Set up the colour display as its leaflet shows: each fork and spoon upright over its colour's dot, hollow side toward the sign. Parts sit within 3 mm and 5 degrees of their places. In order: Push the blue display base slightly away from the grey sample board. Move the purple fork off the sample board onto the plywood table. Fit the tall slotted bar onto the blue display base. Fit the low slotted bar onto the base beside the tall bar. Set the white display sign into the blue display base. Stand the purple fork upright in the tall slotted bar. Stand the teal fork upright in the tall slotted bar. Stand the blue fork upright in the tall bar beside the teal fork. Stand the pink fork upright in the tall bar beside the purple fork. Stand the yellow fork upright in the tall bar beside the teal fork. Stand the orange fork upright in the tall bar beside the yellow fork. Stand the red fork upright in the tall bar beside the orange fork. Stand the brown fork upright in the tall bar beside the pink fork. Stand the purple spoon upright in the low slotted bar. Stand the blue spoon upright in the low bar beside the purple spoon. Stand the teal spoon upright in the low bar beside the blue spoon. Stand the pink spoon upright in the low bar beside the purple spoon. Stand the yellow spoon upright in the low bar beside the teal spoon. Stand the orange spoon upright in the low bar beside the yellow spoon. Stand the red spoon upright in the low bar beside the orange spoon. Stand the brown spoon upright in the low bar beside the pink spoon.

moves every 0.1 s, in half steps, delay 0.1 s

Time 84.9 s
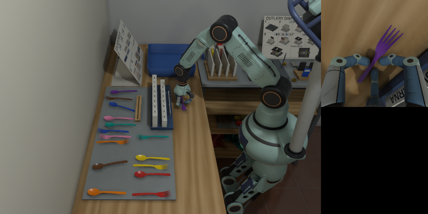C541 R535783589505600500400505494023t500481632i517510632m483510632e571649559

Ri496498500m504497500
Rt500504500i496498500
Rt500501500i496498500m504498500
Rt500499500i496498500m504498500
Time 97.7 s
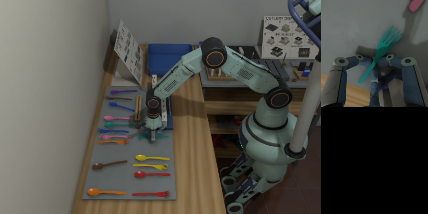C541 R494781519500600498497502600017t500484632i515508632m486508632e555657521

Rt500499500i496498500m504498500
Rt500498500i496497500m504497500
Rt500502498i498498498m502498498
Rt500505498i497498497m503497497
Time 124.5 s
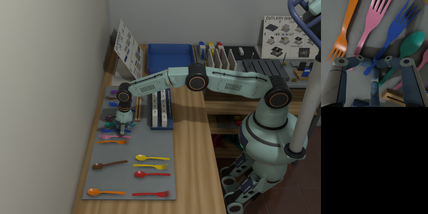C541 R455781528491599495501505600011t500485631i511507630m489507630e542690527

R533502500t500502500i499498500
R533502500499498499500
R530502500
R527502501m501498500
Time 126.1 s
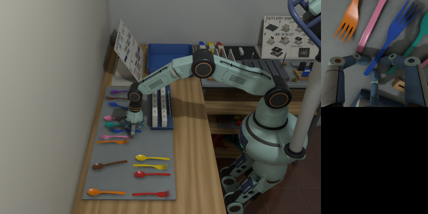C541 R467781528492599495500505600027t500478633i519511632m482510632e547674527

R499496501m497502502
R494488500
R486482500500500497500m499501501
R476480499500498494500m501499500
R467482500501498493500m502499499
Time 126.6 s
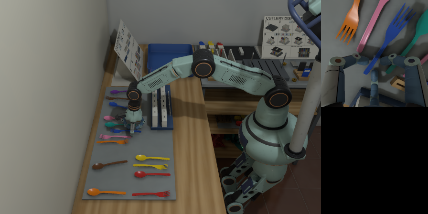C541 R466779528492600495500505600030t500478633i519511632m479512633e547675527

R466486501500500492500
R470490500500500492500
R476494499500500494500
R487498499500500497500
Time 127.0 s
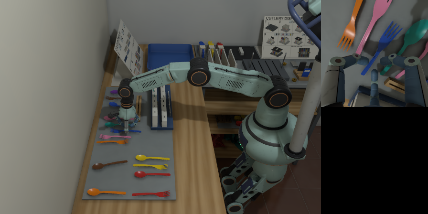C541 R459775529499600495500505600029t500478633i519511632m481511633e543687527

hold
hold
hold
hold
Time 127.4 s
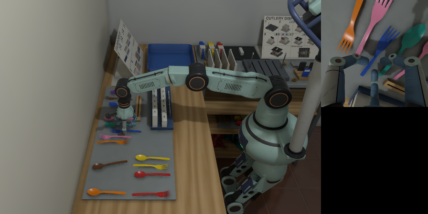C541 R458775528500600494500506600029t500478633i519511632m481511633e542692527

R499510501500502500500
R497520503
R499524501500502500500
R500520500
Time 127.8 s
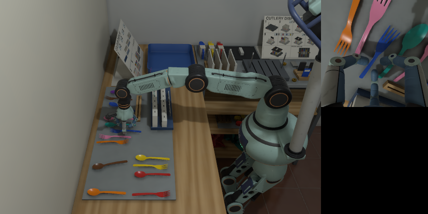C541 R457778529500600494501506600029t500478633i519511632m481511633e542694527

R500514500
R500510500t500505500i496498500m504497500
R500508500
R500506500i496498500m504497500
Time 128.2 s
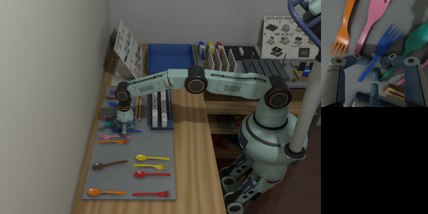C541 R457780529500600494501506600025t500480633i518510632m482510633e541696527

Rt500504500i496498500m504498500
Ri496498500m504498500
Rt500504500i496498500m504498500
Rt500502500i496497500m504498500
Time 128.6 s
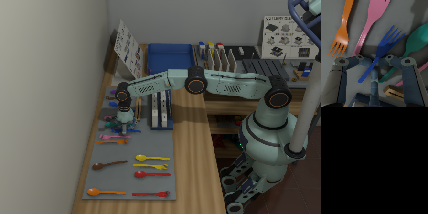C541 R457781529500600494501506600015t500484633i513508632m487508633e541696527

Rt500499500i496497500m504497500
Rt500501499i499499499m501499499
R500502500t500503497i498498497m503498497
Rt500506496i496497495m505497495
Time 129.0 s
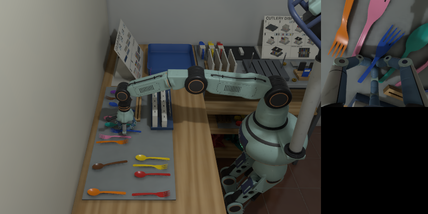C541 R457781529500600495501506600011t500484633i510507633m490506633e541696527

Rt500506496i495496495m506496495
Rt500506497i495496497
R500496500
R500490500
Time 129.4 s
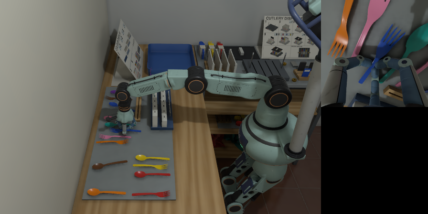C541 R457781529500600494501506600006t500486632i507506629m493506630e541696527

R500484500
R500480500
R500476500
R500476500
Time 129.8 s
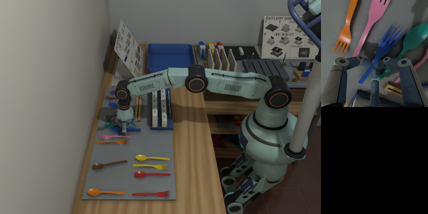C541 R457777529500600494501506600006t500486632i507505630m493506630e542694527

R500486500
hold
hold
R501480499499500499500
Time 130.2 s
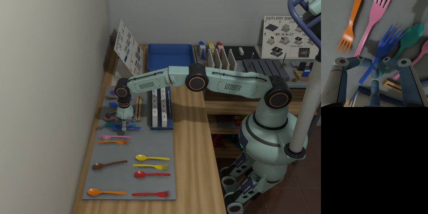C541 R457775529500600494501506600006t500486632i507505630m493506630e542692527

R506458497493498499500
R524440489476496502500
R543434483458494501500
R559422484445492509500
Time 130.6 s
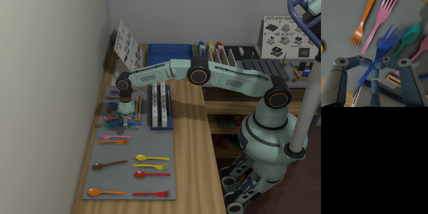C541 R461765527499598482499518598006t500486632i507505630m493506630e544684529

R568420489443490518500
R577420506449486529500
R583426525455484540500
R587430548463486548500
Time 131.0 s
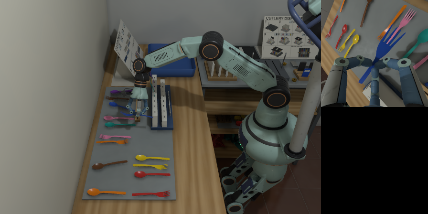C541 R475748525487583446484552584006t500486632i507505630m493506630e556659538

R587434565471492555500
R585440579477502560500
R578448592482514560500
R567458601488526560500
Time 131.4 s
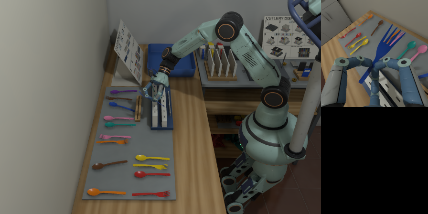C541 R493734539457559432460555573006t500486632i507505630m493506630e574640548

R555468609492536558500
R534478613503544558500
R513486618515548558500
R490500611527546550500
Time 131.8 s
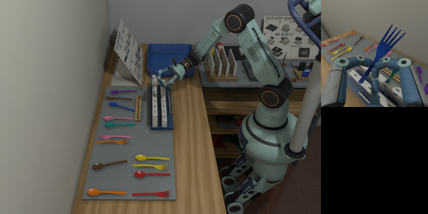C541 R502727560423534446460540582006t500486632i507505630m493506630e586635558

R471514601535544541500
R459528574533534526500
R456536544525524515500
R462536517514512508500
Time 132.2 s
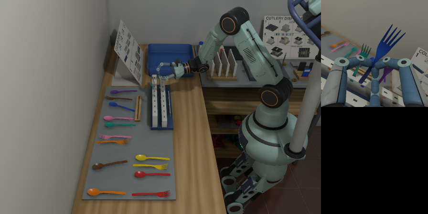C541 R496729584403515481482508598006t500486632i507506630m493506630e583642565

R470530502
R481518496
hold
hold
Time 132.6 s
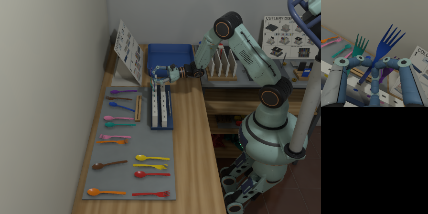C541 R491734585402514484485504599006t500486632i507505630m493506630e577648567

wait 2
R500502500
R501504499
R501504499
R500504500
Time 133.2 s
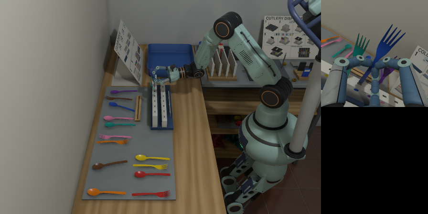C541 R491735585402514484485504599006t500486632i507506630m493506630e577648567

R500506500
R500506500
R500504500
R500504500
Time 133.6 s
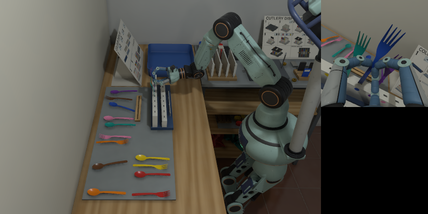C541 R491736585402514484485504599006t500486632i507506630m493506630e576649567

R500504500
R500504500
R500506500
R500510500
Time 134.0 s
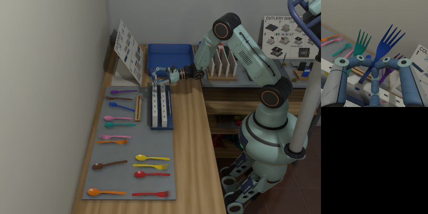C541 R491737585402514484485504599006t500486632i507505630m493506630e576649567

R500512500500498500500
R500512500
R500512500500502500500
R500510500
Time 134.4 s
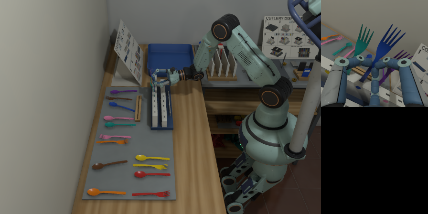C541 R491740585402514484484504599006t500486632i507506630m493506630e575651568

R500510500500502500500
R500512500500504500500
R500512500
R500512500499502499500
